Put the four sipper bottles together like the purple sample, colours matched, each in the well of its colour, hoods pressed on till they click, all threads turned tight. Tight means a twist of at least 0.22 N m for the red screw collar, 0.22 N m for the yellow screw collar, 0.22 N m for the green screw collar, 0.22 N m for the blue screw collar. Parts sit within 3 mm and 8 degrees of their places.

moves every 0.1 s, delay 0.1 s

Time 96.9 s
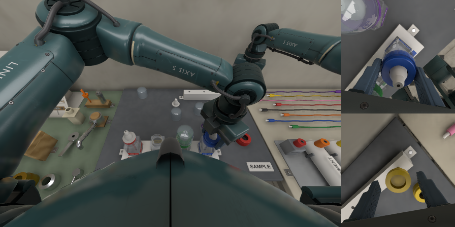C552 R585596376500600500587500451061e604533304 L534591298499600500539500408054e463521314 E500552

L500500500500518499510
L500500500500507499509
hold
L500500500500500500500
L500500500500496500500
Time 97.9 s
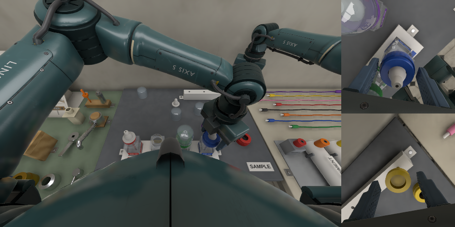C552 R585596376500600500587500451061e604533304 L534591298500600500555500417063e463519314 E500552

L500500500500445500500
L500500500500446500500e502488496
L500500500500446499500
L500500500500446499500
L500500500500446500500
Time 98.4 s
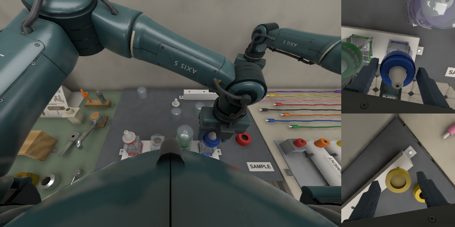C552 R585596376500600500587500451061e604533304 L534591298500600500600500502063e464514312 E500552

L500500500500446500500
L501500500500446499500e504486494
L500500499500446499500
L500500500500446500500
L500500500500446500500
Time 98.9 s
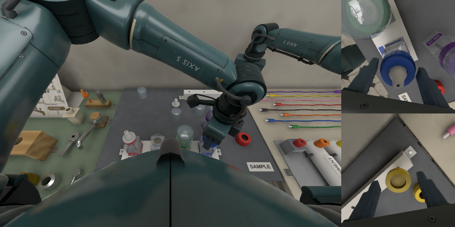C552 R585596376500600500587500451061e604533304 L534591298500600500552500585063e466508309 E500552

L500500500500446500500e505485491
L500500500500446499500
L500500500500446499500
L500500500500446500500
L500500500500446500500e509484487
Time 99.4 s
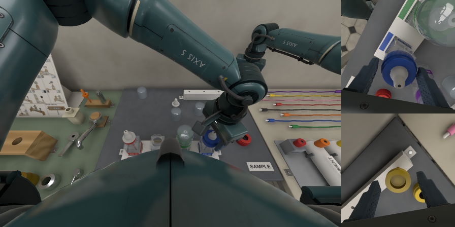C552 R585596376500600500587500451061e604533304 L534591298500600500456500590063e468501305 E500552

L500500500500446500500
L500500499500446500500e504492493
L500500500500446499500e499500500
L500500500500446499500e499500500
L500500500500446500500e501499499
